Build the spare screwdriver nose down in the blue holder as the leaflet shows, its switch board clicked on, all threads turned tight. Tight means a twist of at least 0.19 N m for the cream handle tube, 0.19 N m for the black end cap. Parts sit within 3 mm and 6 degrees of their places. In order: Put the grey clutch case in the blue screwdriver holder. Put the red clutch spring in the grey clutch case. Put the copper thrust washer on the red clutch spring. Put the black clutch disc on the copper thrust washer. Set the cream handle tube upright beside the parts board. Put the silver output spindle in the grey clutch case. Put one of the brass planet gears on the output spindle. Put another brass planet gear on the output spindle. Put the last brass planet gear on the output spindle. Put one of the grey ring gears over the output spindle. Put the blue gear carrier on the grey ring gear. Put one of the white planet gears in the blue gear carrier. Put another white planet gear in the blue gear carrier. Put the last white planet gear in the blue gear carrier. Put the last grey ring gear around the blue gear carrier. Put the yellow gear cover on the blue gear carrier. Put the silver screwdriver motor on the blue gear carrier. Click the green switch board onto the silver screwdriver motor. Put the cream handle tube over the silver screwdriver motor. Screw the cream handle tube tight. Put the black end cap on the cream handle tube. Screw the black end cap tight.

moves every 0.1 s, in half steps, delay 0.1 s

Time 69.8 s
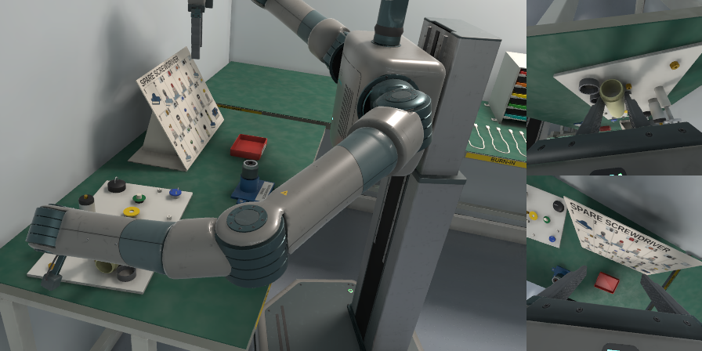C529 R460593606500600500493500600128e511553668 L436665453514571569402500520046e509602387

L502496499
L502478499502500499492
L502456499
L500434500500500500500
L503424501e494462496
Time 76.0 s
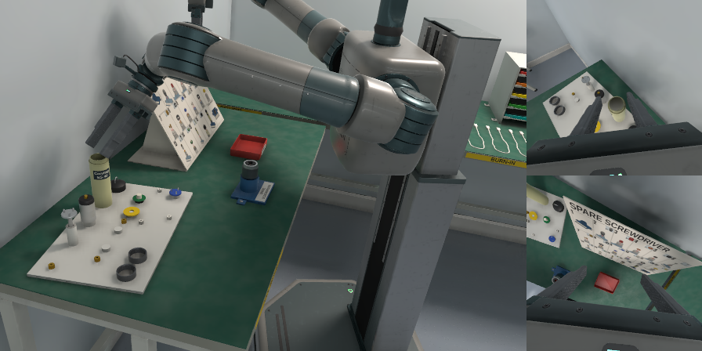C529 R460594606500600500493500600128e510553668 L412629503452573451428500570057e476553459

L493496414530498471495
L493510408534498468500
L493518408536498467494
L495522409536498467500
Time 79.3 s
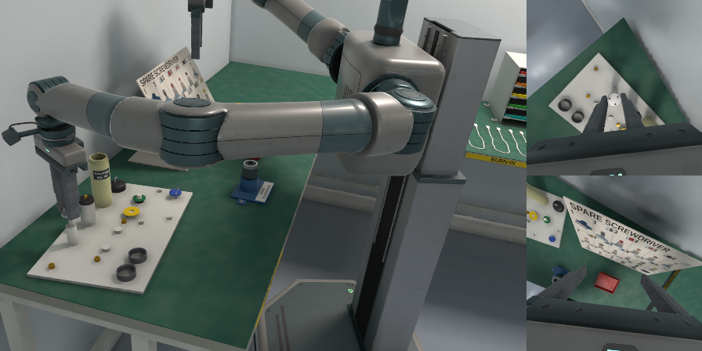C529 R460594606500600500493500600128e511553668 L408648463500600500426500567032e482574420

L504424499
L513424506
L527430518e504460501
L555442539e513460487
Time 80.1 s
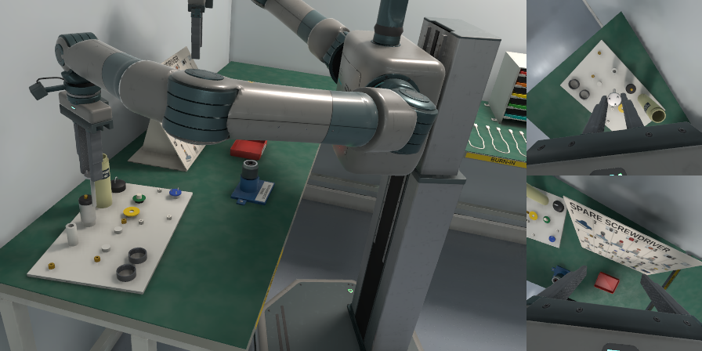C529 R460594606500600500493500600128e511553668 L425628476499600500427499568032e486561416

L614478585501504497500
L615480587501506497500e500474513
L615482588e496474520
L617484588501506497500
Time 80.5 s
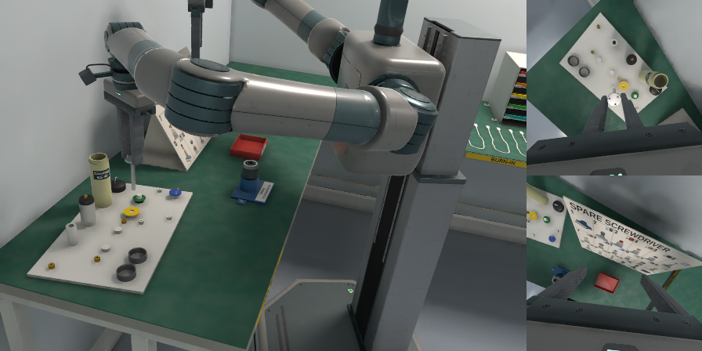C529 R460594606500600500493500600128e511553668 L443625490499600500429500570032e487556416

L617486588
L617488586500506500500
L615488587
L615488587502504499500
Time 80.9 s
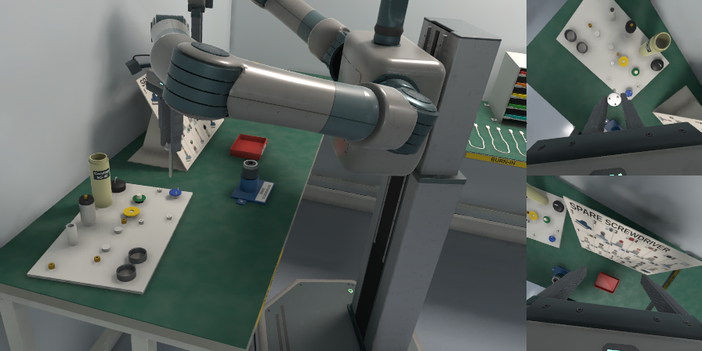C529 R460594606500600500493500600128e510553668 L463623505499600499431500572032e485552423

L615488588501504497500e482472567
L617492586501506497500
L617492586
L617496586502506499500
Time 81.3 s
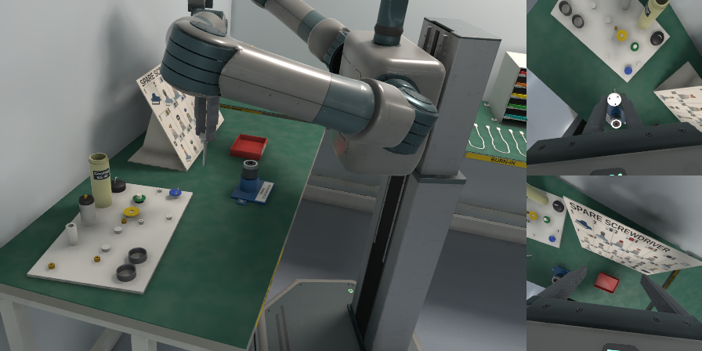C529 R460594606500600500493500600128e510553668 L482622520499600500433500574032e482547435

L615500587
L609508582501504497500e487480603
L600514574e490486604
L578524557
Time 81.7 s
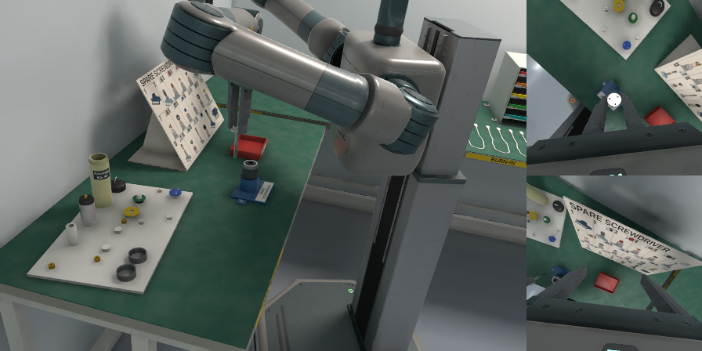C529 R460594606500600500493500600128e510553668 L500623534500600500434500575032e480543453

L552530536502502499500
L526526517
hold
L504502499500500500500
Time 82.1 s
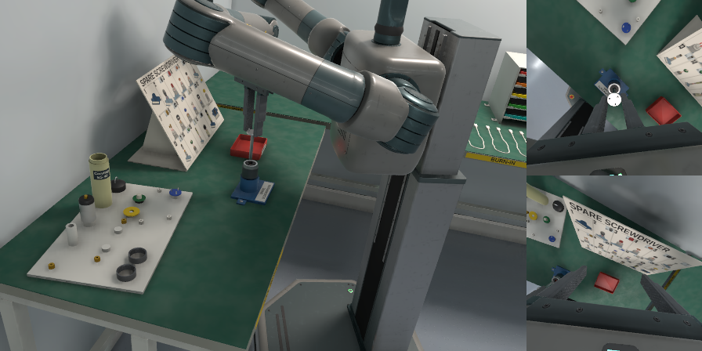C529 R460594606500600500493500600128e510553668 L507627539500600500435500576032e479545460

hold
L502498499
hold
L501504497
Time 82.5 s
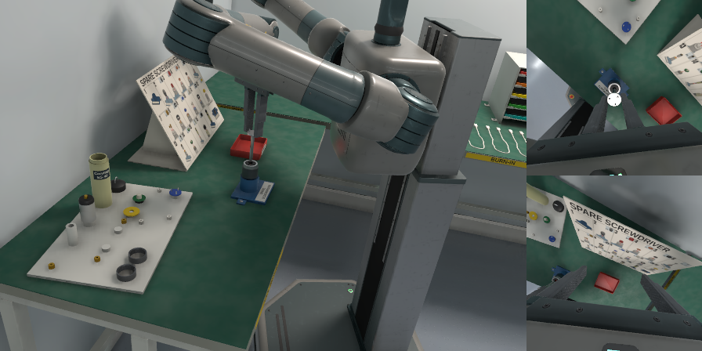C529 R460594606500600500493500600128e510553668 L507627539500600500435500576032e479544460

L501510497
L501520497
L502528499
L504536499
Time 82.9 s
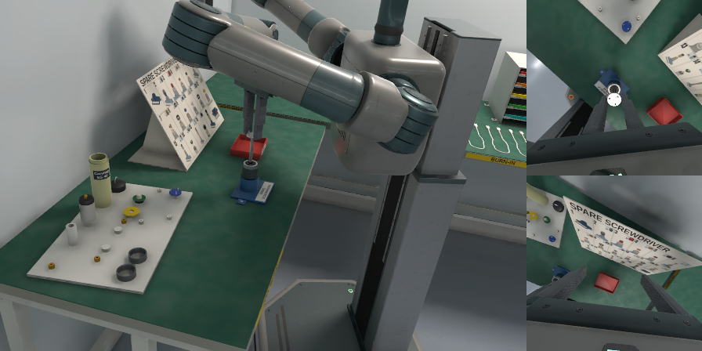C529 R460594606500600500493500600128e510553668 L506630539500600500435500576032e478546461

L504546499
L504554499
L501560497
L502560499
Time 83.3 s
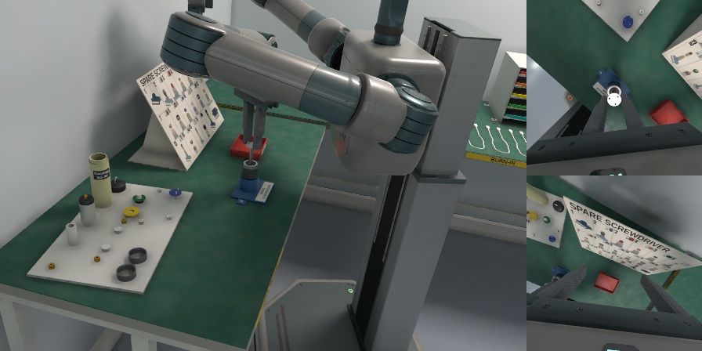C529 R460594606500600500493500600128e510553668 L507639539500600500435500576032e476552462

L502556499
L502548499e494528506
L501536497e495524504
L501522497e496516501
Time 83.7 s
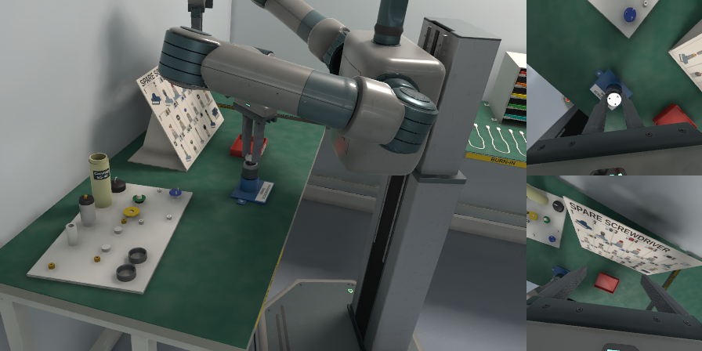C529 R460594606500600500493500600128e510553668 L507648539500600500435500576032e475558464

Le497510499
hold
hold
hold
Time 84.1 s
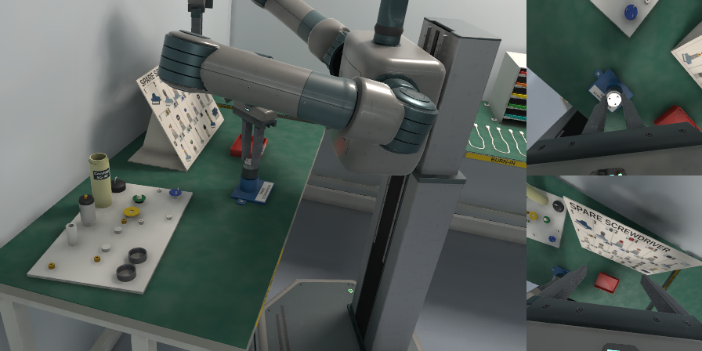C529 R460594606500600500493500600128e510553668 L506649539500600500435500576032e475559464

hold
L504500499500500500510
L504500499500500500509
hold
L501498497
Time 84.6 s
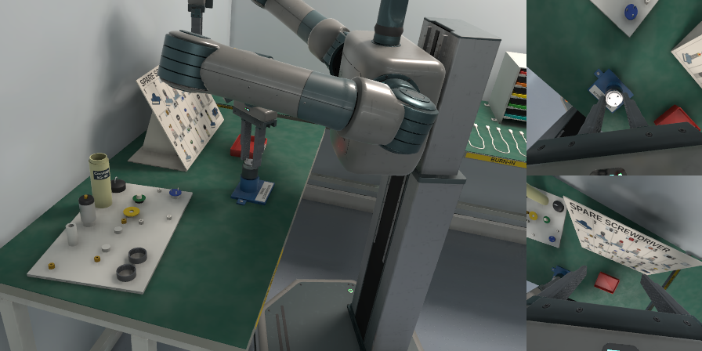C529 R460594606500600500493500600128e510553668 L507650539500600500435500576041e475559464

L501486497
L499468496
L486452483
L465446465
L440452440500500500494
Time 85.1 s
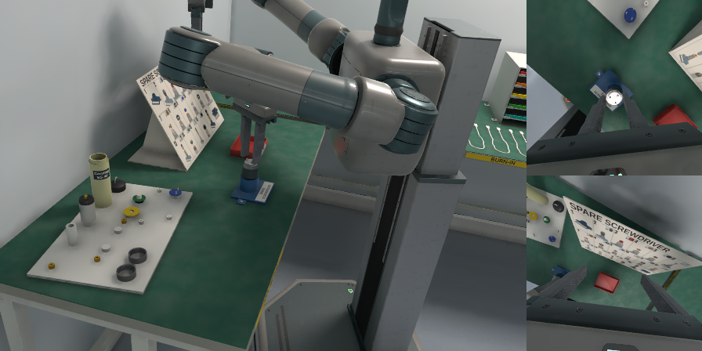C529 R460594606500600500493500600128e510553668 L505644538500600500435500576041e476555459

L418466417
L406482405500500500494e520502380
L400496400e523510377
L399504398501498502493e526516388
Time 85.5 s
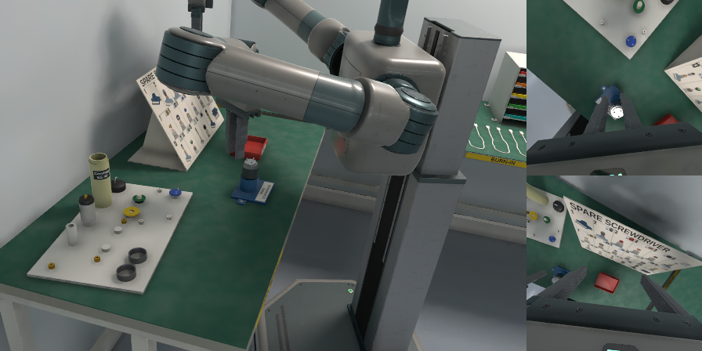C529 R460594606500600500493500600128e510553668 L491639524500600500435500576029e479555440

L399508398
L399512398
L397514399
L398516401
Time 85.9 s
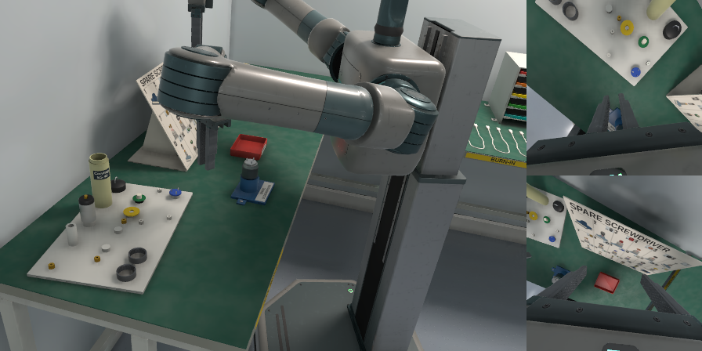C529 R460594606500600500493500600128e510553668 L474641508500600501434499576022e484559422

L399518398
L400520400498498501500e523520448
L400520400
L398520401
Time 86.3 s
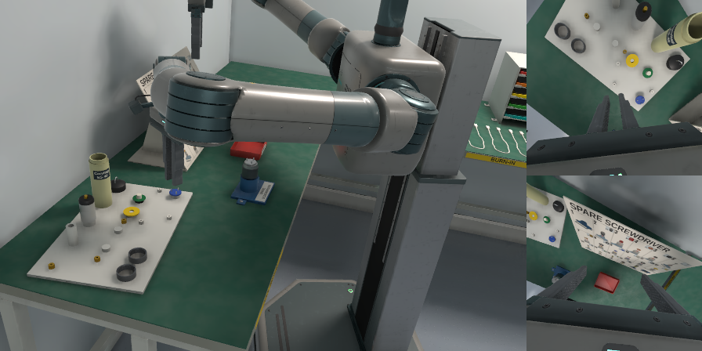C529 R460594606500600500493500600128e511553668 L456644491501600501434500575022e488563412

L400522400
L400524400
L401524402
L399526403
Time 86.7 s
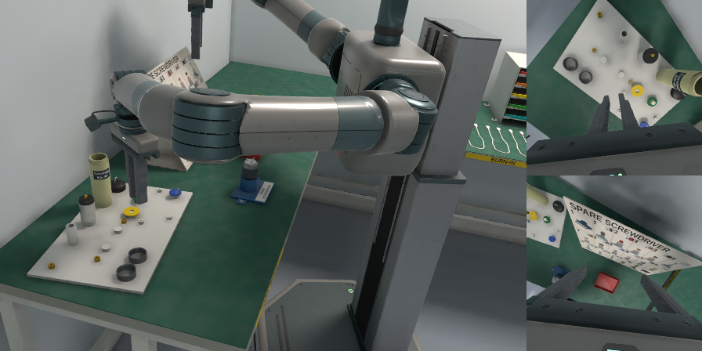C529 R460594606500600500493500600128e511553668 L439648474501600501434500575022e490568407

L399526403
L399528403
L401530402499498503500
L404534405
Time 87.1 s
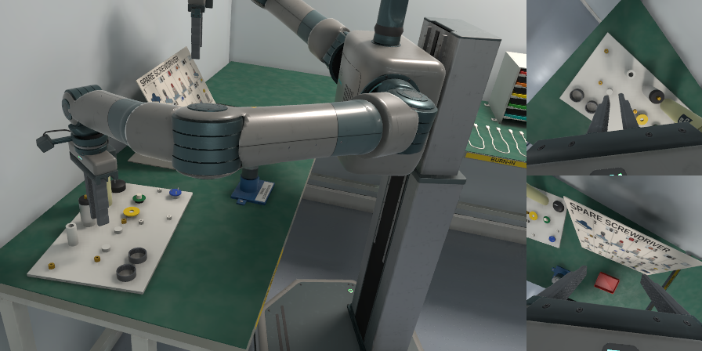C529 R460594606500600500493500600128e511553668 L421653458501600501434500575022e489573408

L407542408
L423546424
L445548449
L470540472
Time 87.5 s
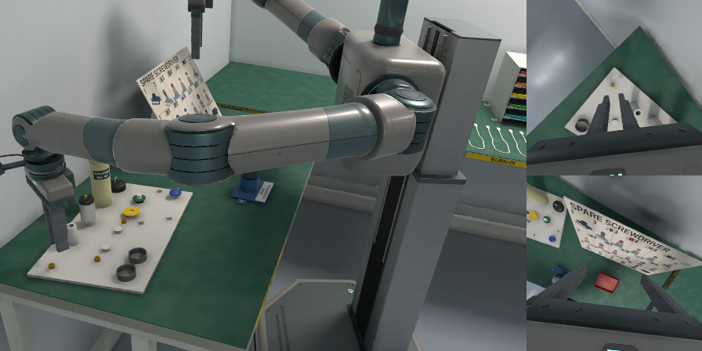C529 R460594606500600500493500600128e511553668 L406660443501600501433500574022e485580414

hold
hold
hold
hold
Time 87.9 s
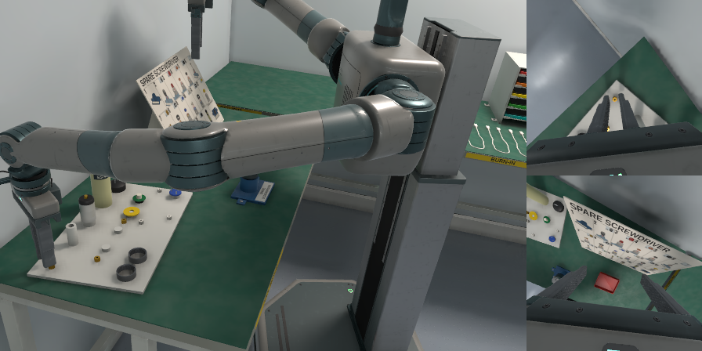C529 R460594606500600500493500600128e511553668 L403665441500600500433500574022e484582416

hold
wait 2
L501498502
hold
hold
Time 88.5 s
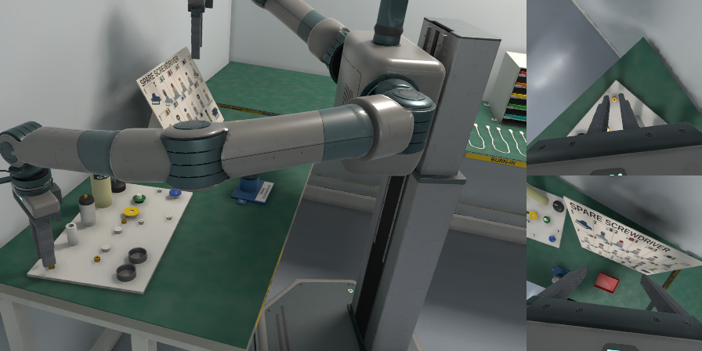C529 R460594606500600500493500600128e511553668 L403665441500600500433500574022e484582416

hold
hold
L506508498
L506518498
L506526498
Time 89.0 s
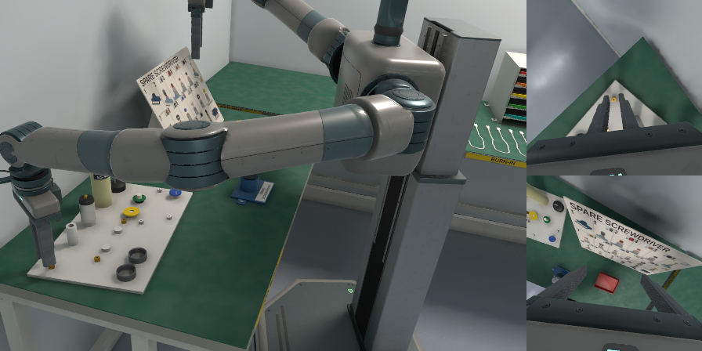C529 R460594606500600500493500600128e511553668 L403666441500600500433500574022e484583416

L504524499
L504516499
hold
hold
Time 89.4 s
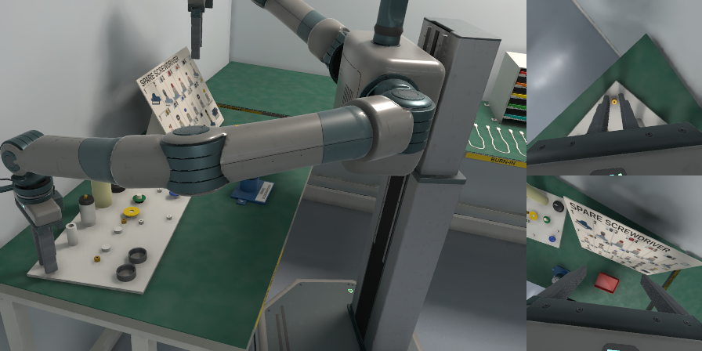C529 R460594606500600500493500600128e511553668 L404669441500600500433500574022e484585416

hold
L502498499500500500487
hold
hold
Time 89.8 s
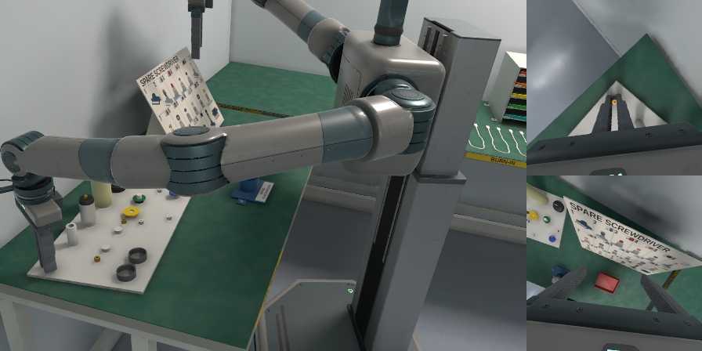C529 R460594606500600500493500600128e511553668 L404669441500600500433500574011e484585416

hold
L504496499500500500497
L507480502
L513462508e503474495
L535448531500496500500
L561444552500492500500
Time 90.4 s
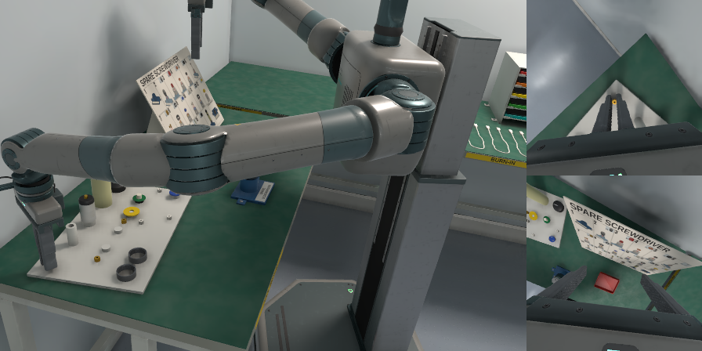C529 R460594606500600500493500600128e511553668 L405666442500600500433500574011e485581414

L583448574500488500500
L594452581502484499500
L600458587502482499500
L603462590502480499500
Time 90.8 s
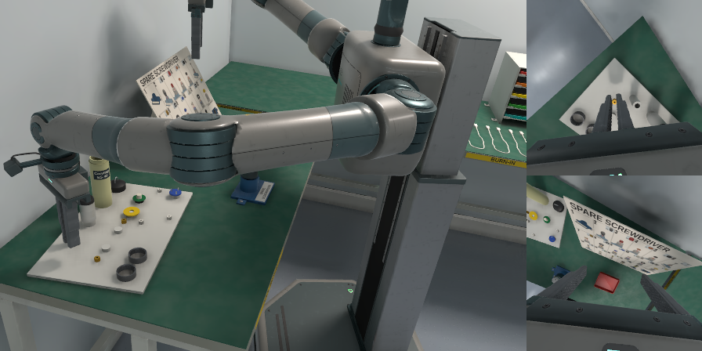C529 R460594606500600500493500600128e511553668 L418658454499600500428500569011e489574407

L603466590501478497500e508464493
L606468592501478497500e501466504
L606468592501478497500
L606470593501478497500
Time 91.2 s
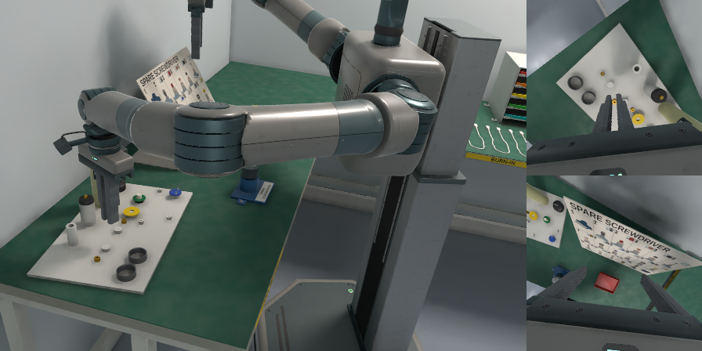C529 R460594606500600500493500600128e511553668 L435652469499600500420500560011e491568406

L605470594501478497500
L605472594501480497500
L604472592502480499500
L604474592500480500500
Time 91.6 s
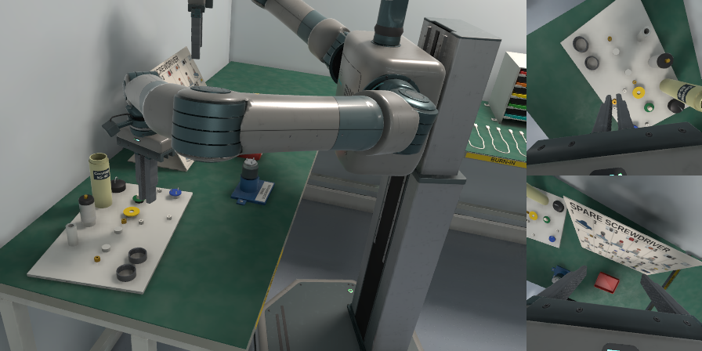C529 R460594606500600500493500600128e510553668 L452647485500600500413500549011e489563410

L604474592500478500500e476470554
L604474592501478497500e473470566
L604474592501478497500e473466572
L606478592501480497500
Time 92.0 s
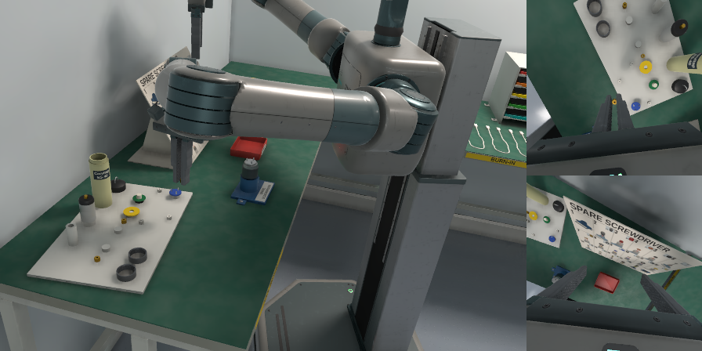C529 R460594606500600500493500600128e510553668 L469643501499600500408499538011e485558420

L606478592502480499500
L605480590502478499500
L606482592502478499500
L603486590501480497500
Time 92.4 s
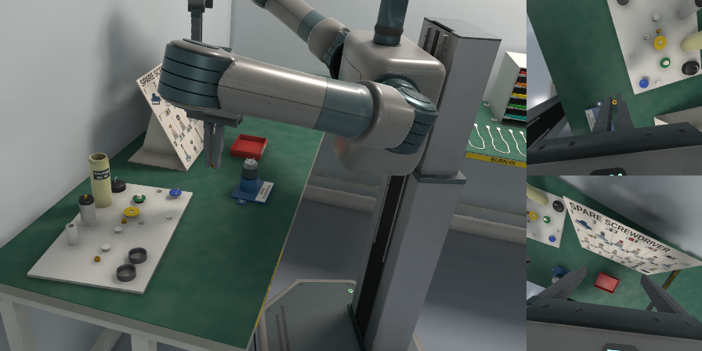C529 R460594606500600500493500600128e510553668 L487640516499600500404499526011e480553436

L601494589501484497500e483476615
L594502581501486497500e486486612
L572514560
L549524539
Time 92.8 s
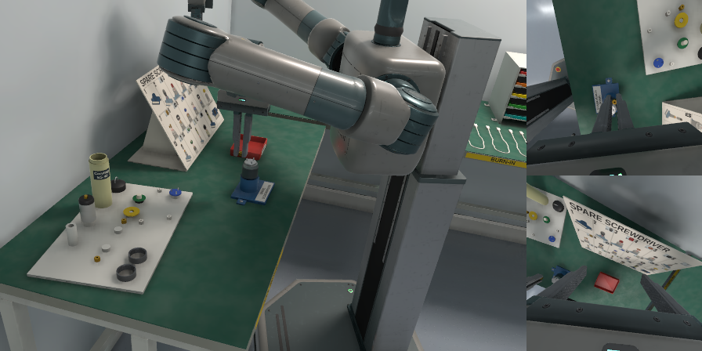C529 R460594606500600500493500600128e510553668 L503639531500600500401500517011e478549455

L525520517
L510512505
hold
hold
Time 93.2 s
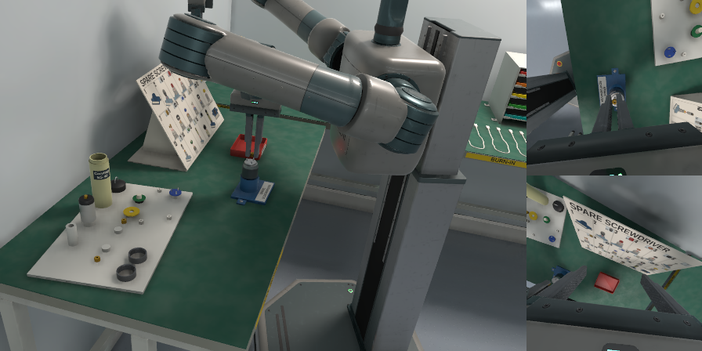C529 R460594606500600500493500600128e510553668 L507642535500600500401500516011e477551459

hold
hold
L502504499
L502508499
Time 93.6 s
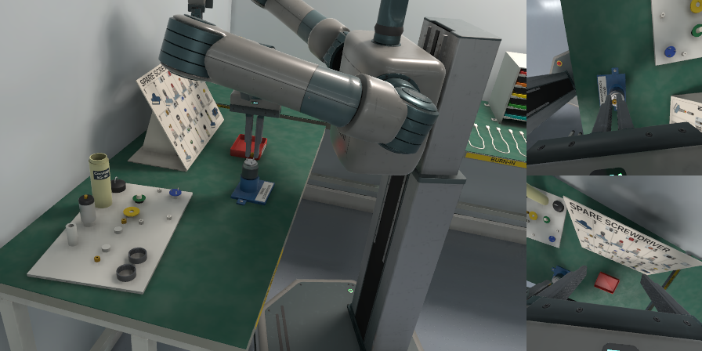C529 R460594606500600500493500600128e510553668 L507642535500600500401500516011e477551459

L502512499
L501514497
L501514497
L501514497501500502500
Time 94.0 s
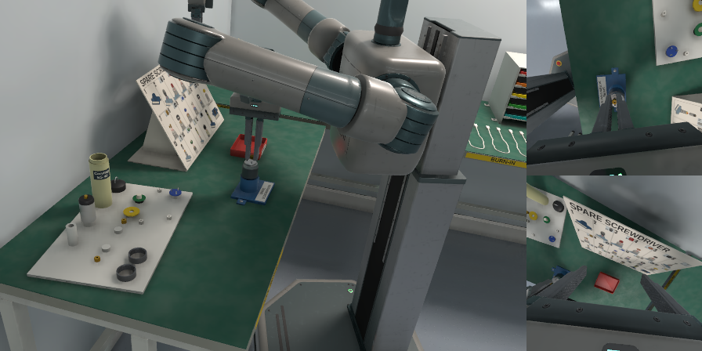C529 R460594606500600500493500600128e510553668 L507645535501600500401500516011e476553460

L502512499
L504512499
L504508499
hold
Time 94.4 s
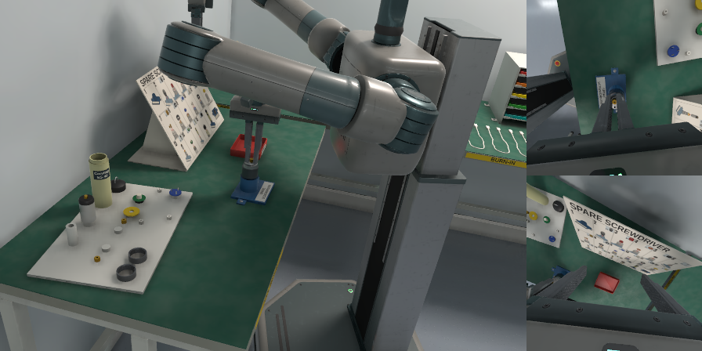C529 R460594606500600500493500600128e510553668 L507647535500600500401500516011e476555460

hold
hold
L502498499500500500506
hold
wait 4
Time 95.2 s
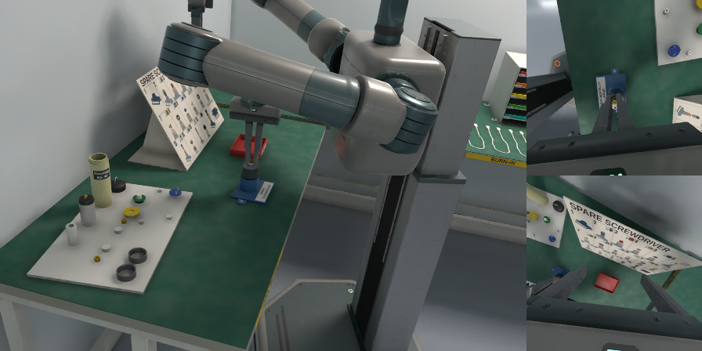C529 R460594606500600500493500600128e510553668 L507647535500600500401500516012e476555460

hold
hold
L501496497
L498484494
L492468488
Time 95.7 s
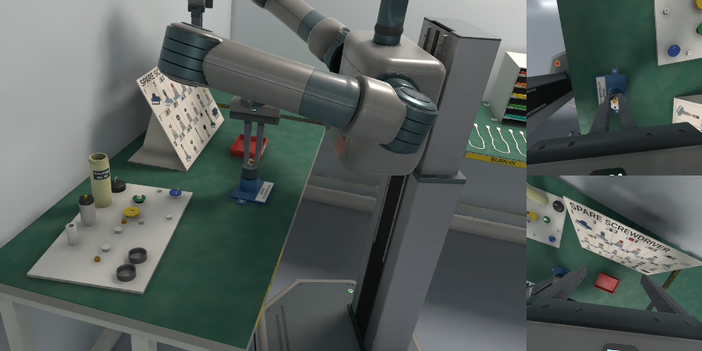C529 R460594606500600500493500600128e510553668 L507647535500600500401500516017e476554460

L472462467500504500500
L452464444500510500500
L430474422500518500500
L418482409500524500503e522504381
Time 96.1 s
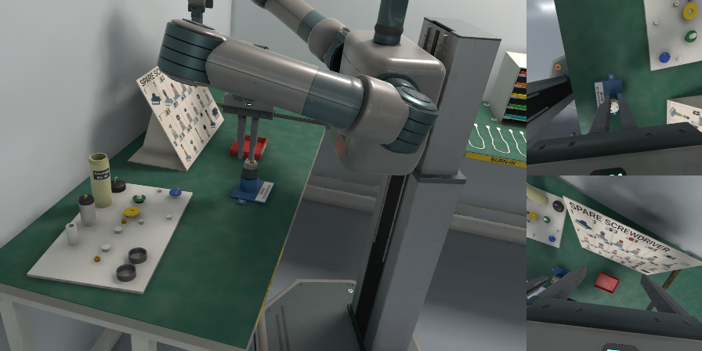C529 R460594606500600500493500600128e510553668 L500641528500600500402500521017e478552448

L411490403500528500500e526510380
L409496402498530501500e528514388
L408498400498532501500e530520393
L408502400499532503500e533524401
